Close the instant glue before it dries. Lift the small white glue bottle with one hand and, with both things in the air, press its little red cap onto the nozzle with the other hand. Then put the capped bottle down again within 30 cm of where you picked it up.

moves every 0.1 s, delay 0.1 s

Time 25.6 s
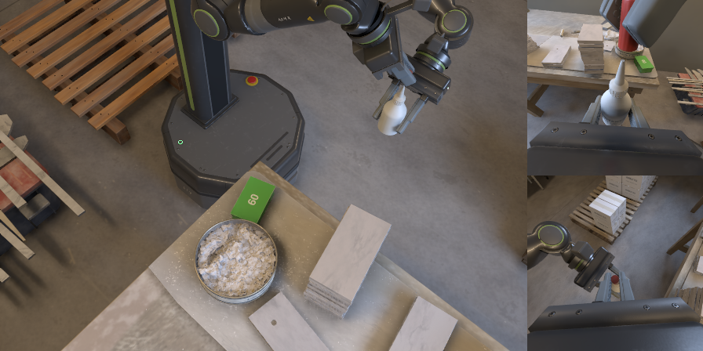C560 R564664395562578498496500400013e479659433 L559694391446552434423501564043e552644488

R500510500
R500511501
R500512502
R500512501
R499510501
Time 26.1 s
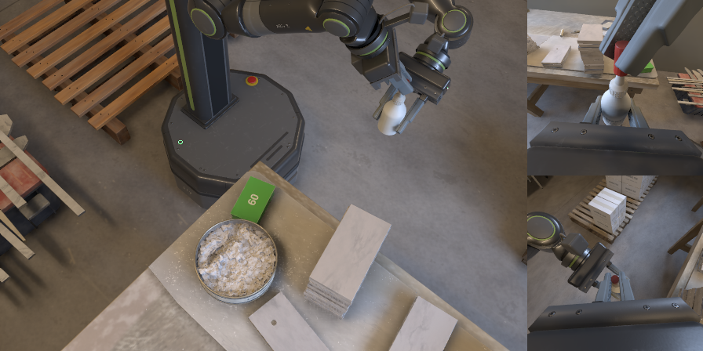C560 R564670394562578498496500400013e477660434 L559694391446552434423501564041e552644488

R499508501
R499509501
R499512501
R499514501
R499514500
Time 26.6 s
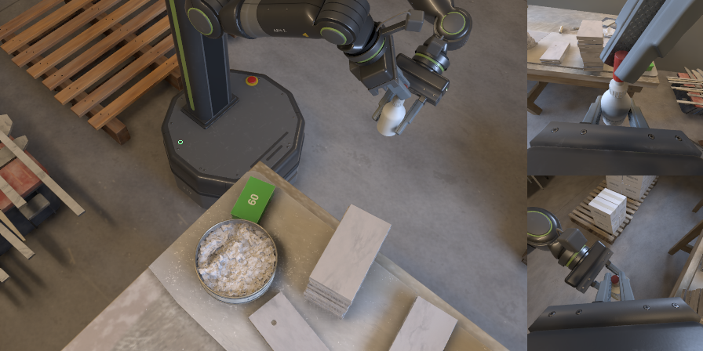C560 R564674394563578498497500400013e476661436 L559696391446553435423499563041e553644487

R499513500
hold
L499488499
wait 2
R499504500
R499497501
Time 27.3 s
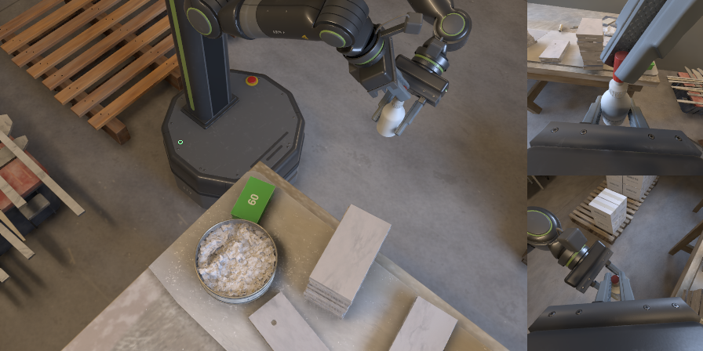C560 R564674394563577498497501400013e475661436 L559697391446554435423499563041e553644487

R499493501
R500491502
R500493502500500501500
hold
L500501503500500500500
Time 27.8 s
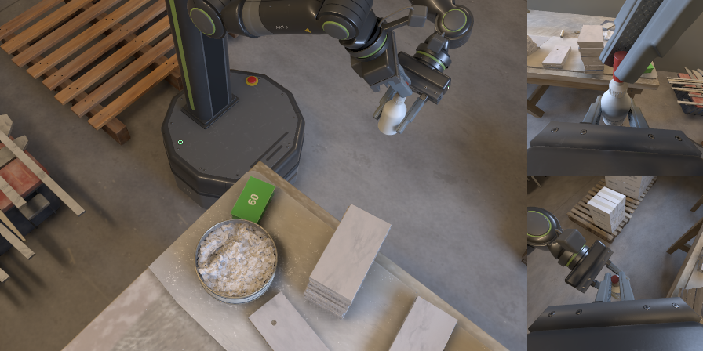C560 R564671394562579497496499400013e477660435 L559694390446552434423501564041e552644488

hold
hold
L499501503500500500527
hold
hold
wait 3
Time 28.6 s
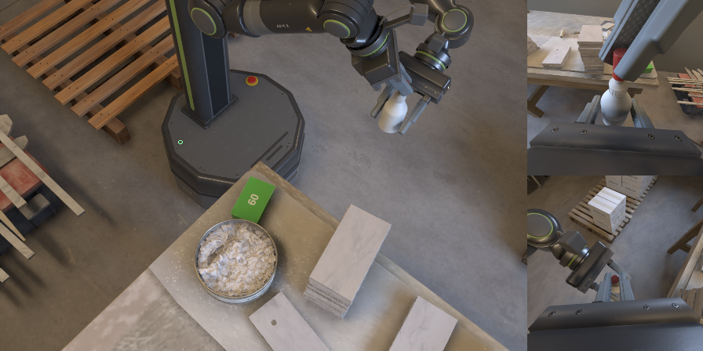C560 R564670394562579498496500400013e477660435 L559694391446552434423501564060e552644488

hold
hold
L503496505
L508490511
L514483519
L519476527
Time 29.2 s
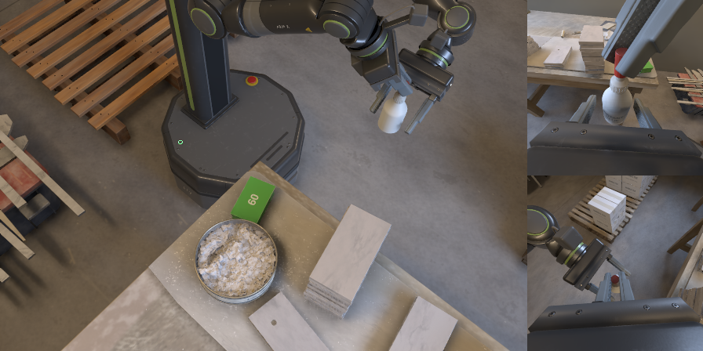C560 R564671394562579498496500400013e477660435 L561693392446552434423501564068e552646490

R495499497500502500500 L521473530
R488501489500505500500 L521475529
R480502479500508500500 L518479523
R472504470500511500500 L513484516
R467505464500513500500 L507490510
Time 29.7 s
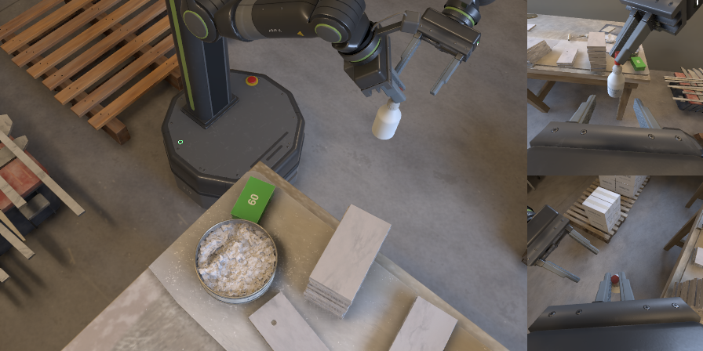C560 R559671389561579493489500401013e473661431 L572680407446552434423501564068e555652500

R464505461500514500500
R463504460500514500500
R463505461500515500500
R463505461500515500500 L499498501
R463505461500515500500
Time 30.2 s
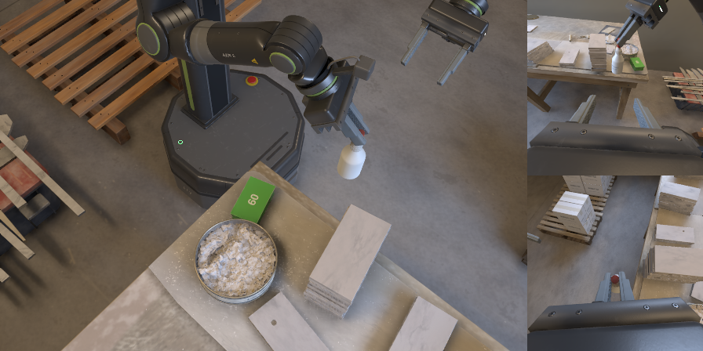C560 R540674367557579478464501407013e453660418 L574678409446552434423501564068e557652502

R464506463500514500500
R467510466500514500500
R475517474500511500500
R487526488
R496528497
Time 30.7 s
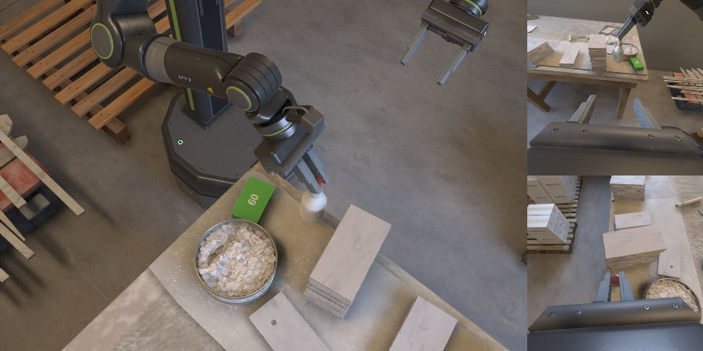C560 R522681347550579465441502419013e438654409 L574677409446552434423501564068e557652502

R500521501
R500514502
R499509502
R499505502
hold
